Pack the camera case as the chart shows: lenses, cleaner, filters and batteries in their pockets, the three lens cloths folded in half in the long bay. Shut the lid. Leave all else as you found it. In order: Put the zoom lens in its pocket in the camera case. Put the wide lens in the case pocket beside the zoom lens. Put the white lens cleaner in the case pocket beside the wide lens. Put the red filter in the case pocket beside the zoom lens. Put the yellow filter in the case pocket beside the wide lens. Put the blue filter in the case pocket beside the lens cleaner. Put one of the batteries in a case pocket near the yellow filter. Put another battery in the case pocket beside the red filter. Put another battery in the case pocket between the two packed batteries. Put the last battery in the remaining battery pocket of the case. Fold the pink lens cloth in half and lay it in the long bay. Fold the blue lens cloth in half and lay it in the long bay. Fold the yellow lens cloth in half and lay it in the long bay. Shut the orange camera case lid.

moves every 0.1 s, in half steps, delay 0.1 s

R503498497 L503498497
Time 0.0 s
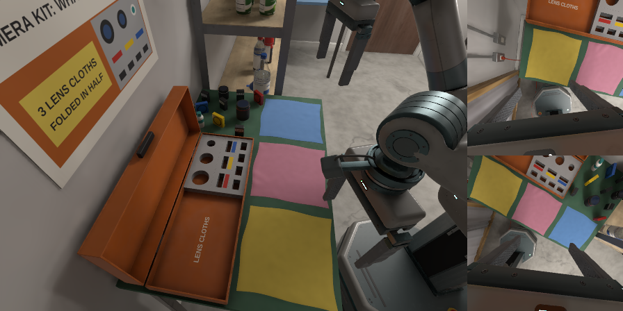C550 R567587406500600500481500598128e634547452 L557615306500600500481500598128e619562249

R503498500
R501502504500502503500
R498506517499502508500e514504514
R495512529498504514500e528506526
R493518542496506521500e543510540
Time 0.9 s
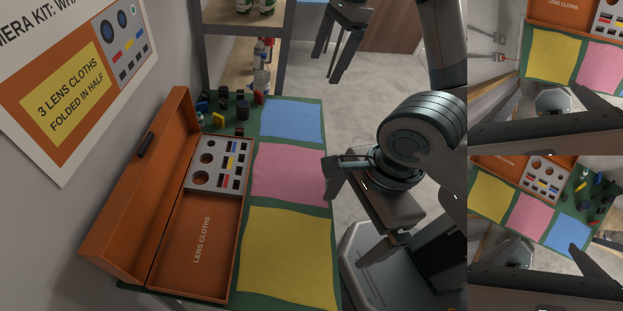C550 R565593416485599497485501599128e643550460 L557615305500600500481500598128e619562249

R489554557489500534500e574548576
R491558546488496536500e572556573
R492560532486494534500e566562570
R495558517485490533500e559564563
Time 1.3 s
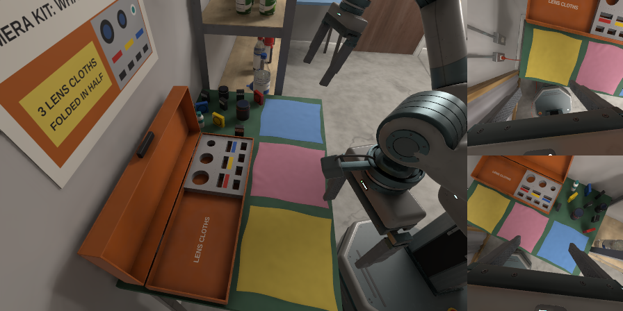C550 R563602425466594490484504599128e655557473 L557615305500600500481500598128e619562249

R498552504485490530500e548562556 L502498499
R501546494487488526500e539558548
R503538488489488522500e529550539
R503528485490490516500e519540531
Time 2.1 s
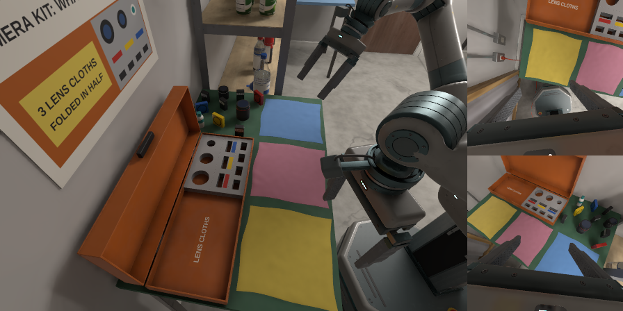C550 R562614424448582475473512596128e667572486 L557615306500600500481500598128e619562249

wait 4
R503494497
R505494496
hold
hold
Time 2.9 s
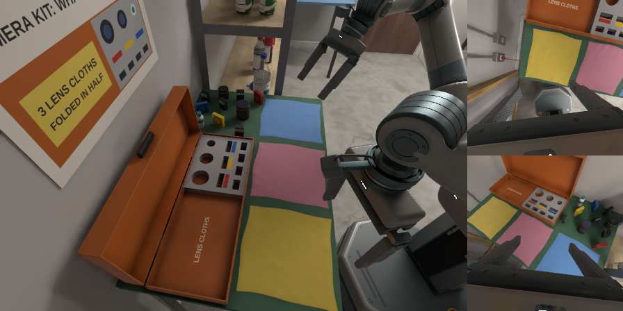C550 R562614424448582475473512596128e668573487 L556615306500600500481500598128e619562249

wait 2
R503498500
R504500505500502500500
R505502509
R507504515497504500500
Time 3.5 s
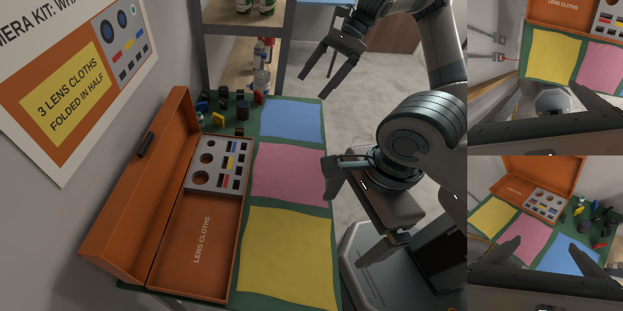C550 R562614424448582475473512596128e668573487 L557615306500600500481500598128e619562249

R508508519496506498500
R510512525493508498500
R511516527492508496500
R512518531491508495500e504546525
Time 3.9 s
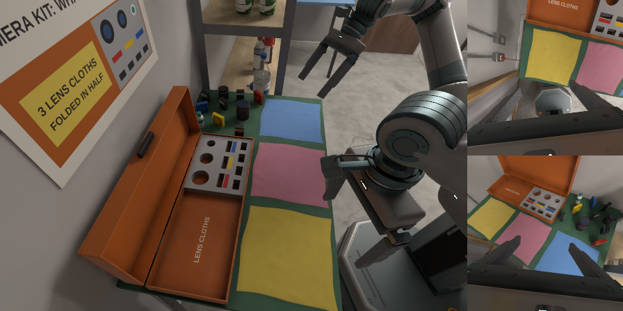C550 R563616428448582475476515596128e669576489 L557615306500600500481500598128e619562249

R513522533491510495500e501552527
R512528534489510493500e500558528
R512534531488510492500e498564530
R513538528487510493500e497570528
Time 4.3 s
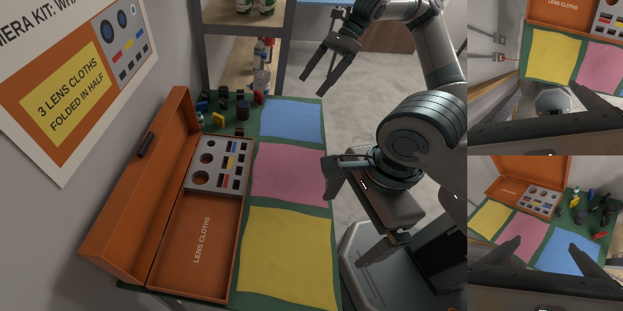C550 R565620433449582472482521596128e670584493 L557615306500600500481500598128e619562249

R512542524485510491500e491574528
R508546519487508490500e486578527
R507550512486506488500e478580523
R504552505487504487500e468584521
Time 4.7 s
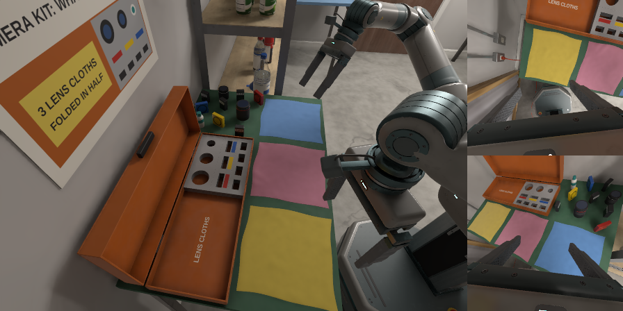C550 R566627437452581468488530595128e670596498 L557615306500600500481500598128e619562249

R502554496487504487500e460586517
R500554487489502486500e452586513
R497552477490500485500e439582508
R495550468492498486500e433580503
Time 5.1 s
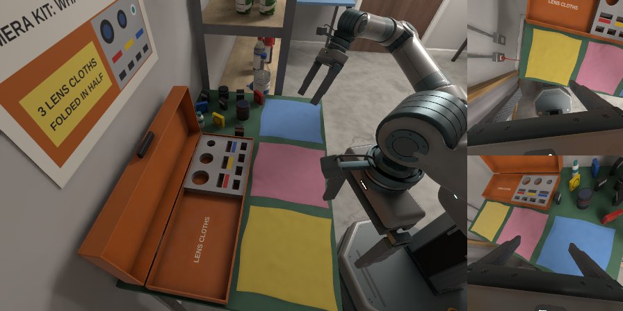C550 R566636437457582463492538592128e665609501 L557615306500600500481500598128e619562249

R491546461494496487500e428574499
R490542452497494487500e420568493
R487536446500492487500e412558486
R485532440501490489500e408550481
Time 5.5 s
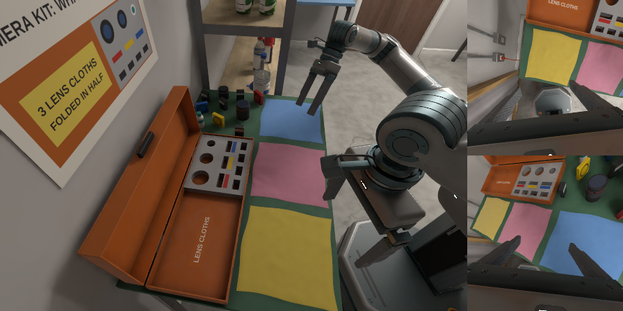C550 R564643431464584459493541591128e655621501 L557615306500600500481500598128e619562249

R484526439504490489500e406538476 Le498500504
R484518436507490489500e405528468
R486512434511490491500e403516465 Le498500504
R485504430514488492500e399504461 Le499500506
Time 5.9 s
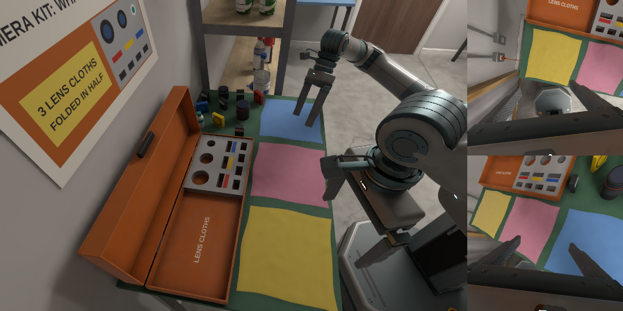C550 R562648422472587459491540591128e642628498 L557615306500600500481500598128e619562249

R484500436516490495500e408494459
R486494442517490496500e414486456
R489490445519492498500e421476459 Le498500507
R490486449520492499500e427470456 Le494510502
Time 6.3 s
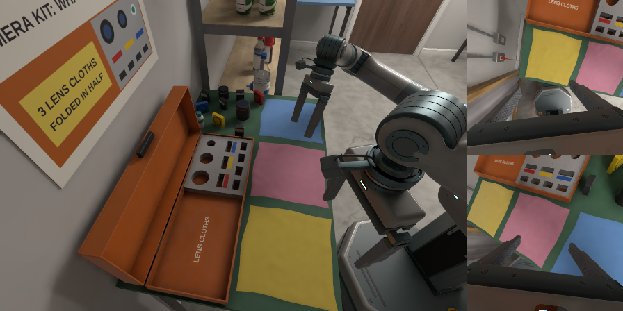C550 R559648412477591465487532594128e626627491 L556615306500600500481500598128e619561249

R491482453521492501500e432464457
R490478459521494504500e439458456
R491476463521496504500e447456460
R493476469521496504500e450460460
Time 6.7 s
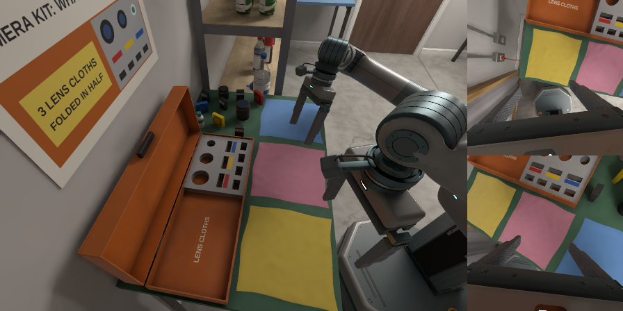C550 R557646405478594475483521596128e615622485 L556615305500600500481500598128e619562249

R494476474521498504500e455456459
R495476478519498505500e461462464
R495476481517500505500e469462468
R497478484515500506500e475466472
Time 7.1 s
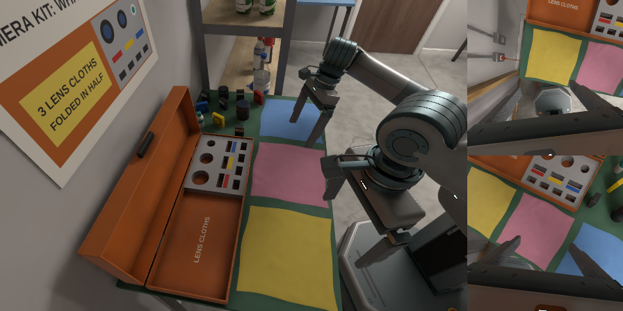C550 R556642401476596485481510598128e608615479 L556615306500600500481500598128e619562249

R497480487514500504500e480466475
R500482490511500504500
R499484493510500502500
R501488494
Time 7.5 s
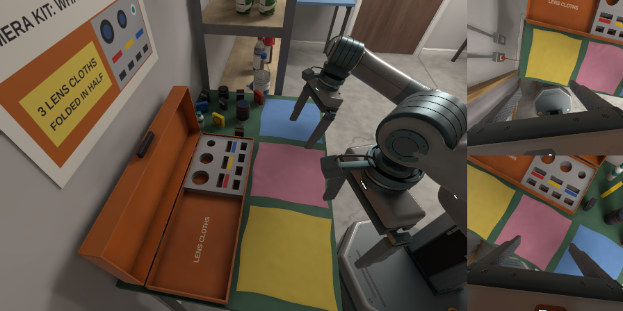C550 R555640399474596492481503598128e605610475 L556615306500600500481500598128e619562249

hold
hold
hold
hold
B505500495
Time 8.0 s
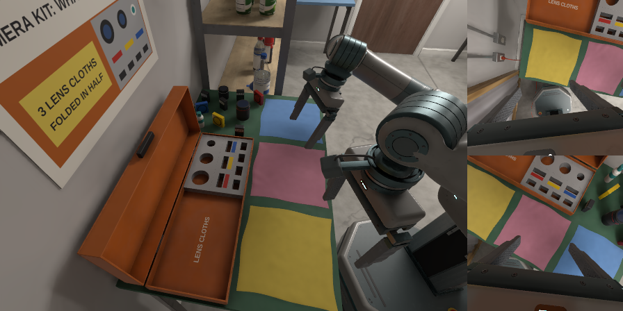C550 R555639398473596494481501598128e603608473 L556615306500600500481500598128e619562249

B515500485
B527500473
R494502499500500500500 B538499464
B547498456
